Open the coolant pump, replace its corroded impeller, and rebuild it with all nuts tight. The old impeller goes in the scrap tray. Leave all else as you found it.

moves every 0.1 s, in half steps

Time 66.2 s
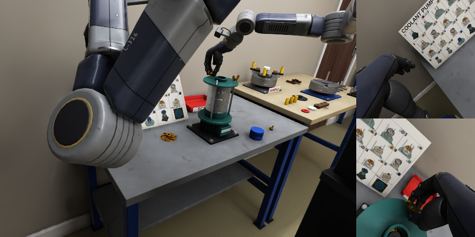C525 R538556493500600499440501580008t515533624i524559625m505554625r491540559l479540554e631501457 L456537401500600500541500409096t515512623i521394624m504394625r487393622l472396602e474536319

R502500499500440500500r500501498l500500498
R503498501500428500500t502513496i498492497m500494497l500501498
R501498502500428500500t502514495i498491497r499501499
R500498500501430502500t502515495m500493497r499501499
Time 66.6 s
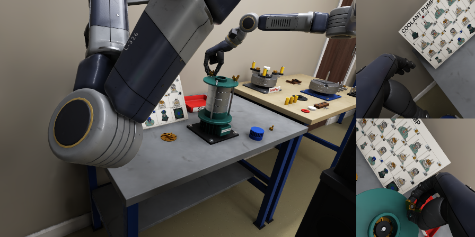C525 R538556494501600499409501542007t515534624i524559625m506553625r490541557l479541551e634498457 L456537401500600500541500409096t515512623i521394624m504394625r487393622l472396602e474536319

R501496497500428500500
R501496497500422500500r500501499
R499494498500422500500i498490496m500494497r500501499l500501500e447508511
R502480499501450502500
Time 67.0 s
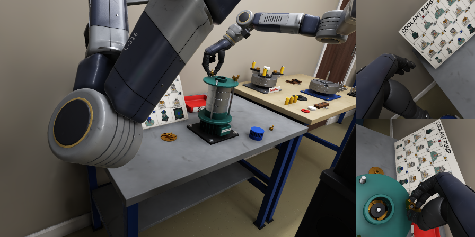C525 R537555493501600500401501487007t515534624i524559626m506553625r490542556l478542551e627501458 L456537401500600500541500409096t515512623i521394624m504394625r487393622l472396602e474536319

R499464494
R480460470500508500500e501478506
R457466443500518500500e501476506
R445480427500522500500e495478507
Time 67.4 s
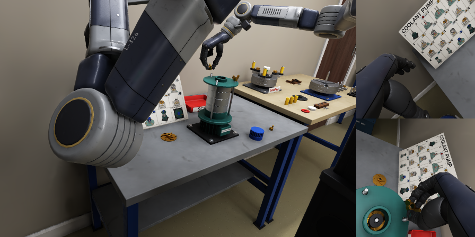C525 R532548488501600500401501486007t515534624i523559625m506553625r490542556l478542551e626497459 L456536401500600500541500409096t515512623i521394624m504394625r487393622l472396602e474536319

R437494422500524500500
R435500421500522500500
R434502419500522500500
R436504418500522500500e449482510
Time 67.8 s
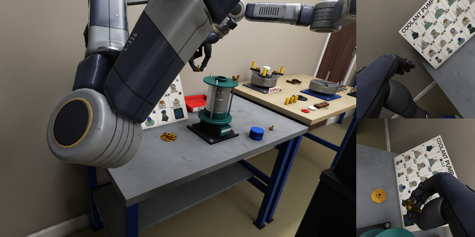C525 R520547473501600500400501501007t515534624i523559625m506553625r490542556l478542551e620493461 L456537401500600500541500409096t515512623i521394624m504394625r487393622l472396602e474536319

R438508419501522502500e444484509
R439520421499524503500e437496503
R441532425498524501500
R446546431500522500500
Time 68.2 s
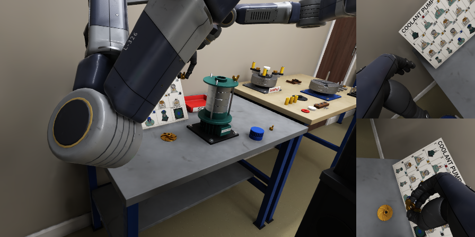C525 R504552454501600500402501520007t515534624i523559625m506553625r490542556l478542551e606492462 L456536401500600500541500409096t515512623i521394624m504394625r487393622l472396602e474536319

R452562437500522500500
R462574448501524502500
R473586460501524502500e450554474
R481592472500522500500e460556471
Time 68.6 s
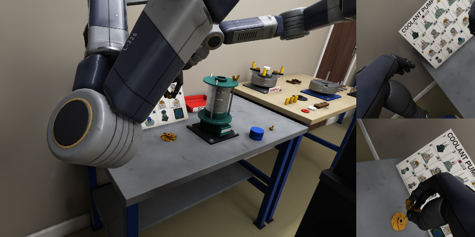C525 R495568442501600500407501536007t515534624i523559625m506553625r490542556l478542551e593503457 L456537401500600500541500409096t515512623i521394624m504394625r487393622l472396602e474536319

R488596481500522500500e469560466
R495600489501522502500e476562463
R499600494501522502500e482560460
R503600496501522502500e482556457
